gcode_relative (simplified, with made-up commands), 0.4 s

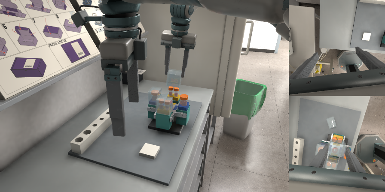R 548 -278 1143, 6 -9 -99, -98 16 -8, 57. L 635 204 1231, 0 0 -100, 0 -100 0, 128. Base. Camera 523 620 1484, 15 -88 -45, -99 -16 -2

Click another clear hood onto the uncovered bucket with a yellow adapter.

T1 G91 G1 X-0.5 Y-9.5 Z-10.2 A-0.3 B0.2 C-2.4 S47.2
T2 G91 G1 X-0.1 Y-0.4 Z0.1
